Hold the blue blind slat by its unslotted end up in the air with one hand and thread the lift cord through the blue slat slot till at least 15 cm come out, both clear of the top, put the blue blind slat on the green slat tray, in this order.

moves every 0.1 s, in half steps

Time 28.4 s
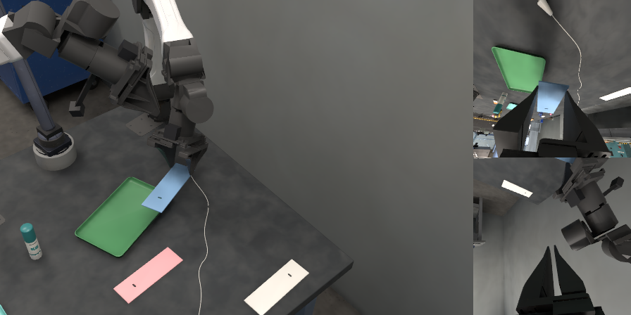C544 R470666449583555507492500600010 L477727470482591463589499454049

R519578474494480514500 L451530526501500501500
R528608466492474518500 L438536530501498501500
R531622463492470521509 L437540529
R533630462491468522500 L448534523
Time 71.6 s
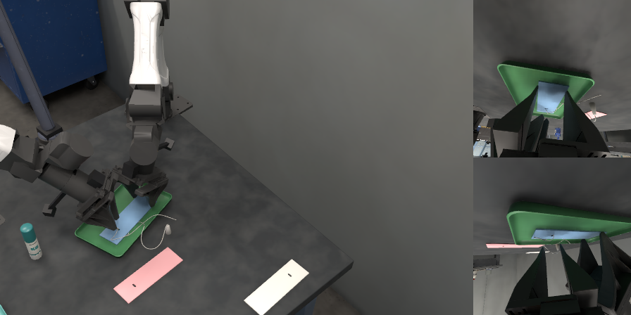C544 R442742445577564498503500600028 L456750466479593469584501446049

hold
hold
hold
hold
hold
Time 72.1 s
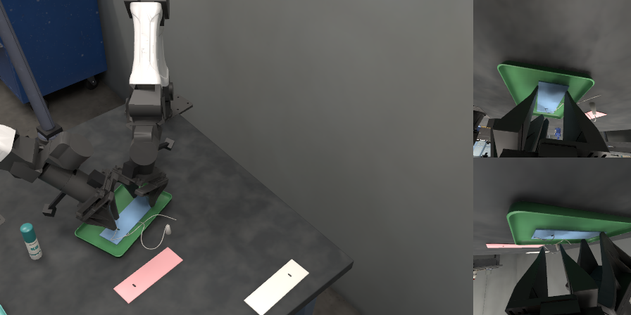C544 R442742445577564498503500600028 L456750466479593469584501446049

hold
hold
hold
R489500500 L498510504
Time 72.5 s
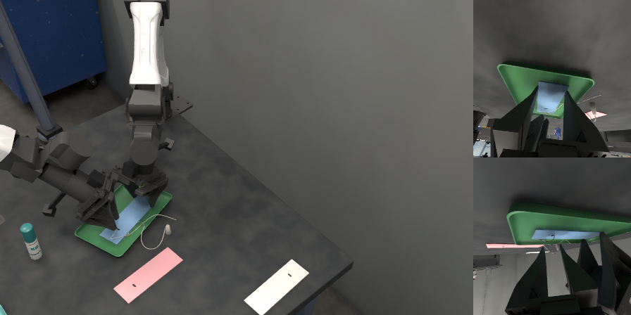C544 R442742445577564498503500600028 L456750465479593469584501446049

R476492500500500500503 L500512503
R455472501
R441448501500500500509 L497512506503500500517
R433420502
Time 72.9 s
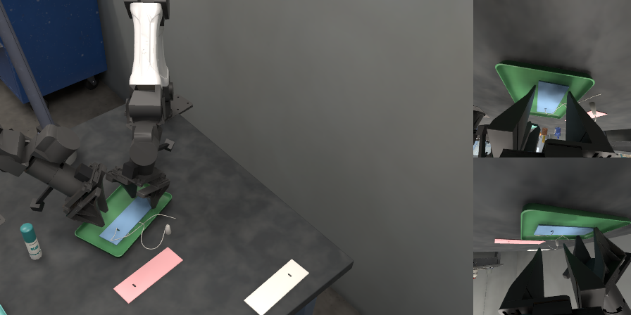C544 R435736445577564498503500600040 L455750465479593468584500446065

R435406503500502500508 L501508507
R440400503 L501500507
R448404502 L498486507
R459424500 L505460509
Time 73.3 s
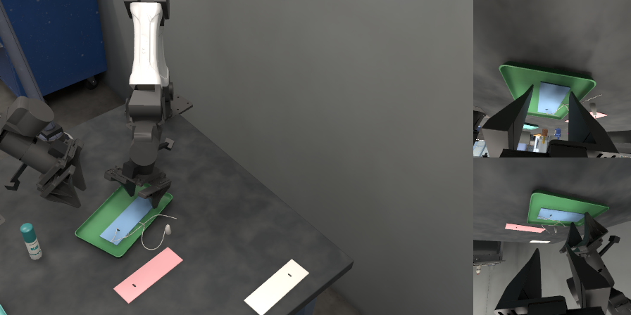C544 R425720446577564498503500600048 L456749466479593470584501446066

R470448497 L510432510
R483470497 L518408519
R493484498500500500503 L526400534
L529404544
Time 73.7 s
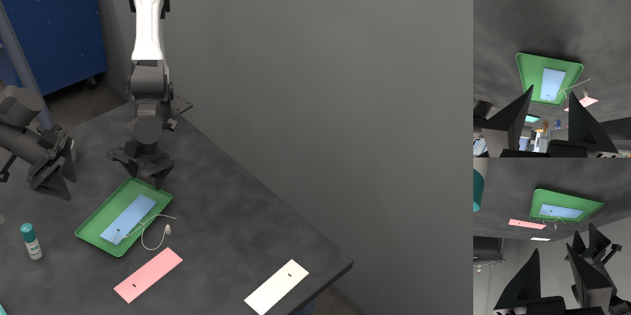C544 R422716446576565498503500600050 L458737469480593470584501446066

L528414545
L521434538
L514452527
L508472514
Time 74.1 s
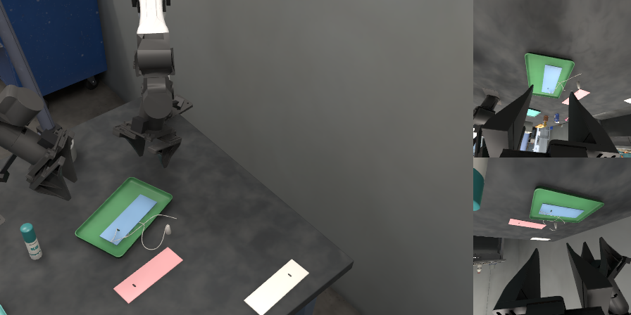C544 R422716446576565498503500600051 L462725476480593470584501446066

hold
hold
hold
hold
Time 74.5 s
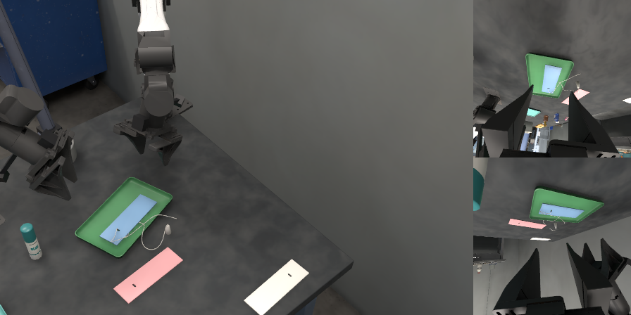C544 R422716446576565498503500600051 L463724476480593471584501446066

hold
hold
hold
hold
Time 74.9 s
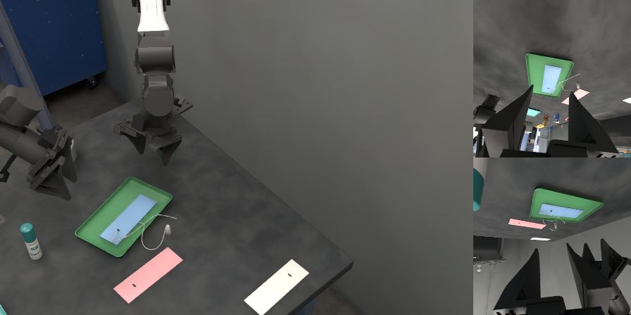C544 R422716446576565498503500600051 L463724476480593471584501446066

done
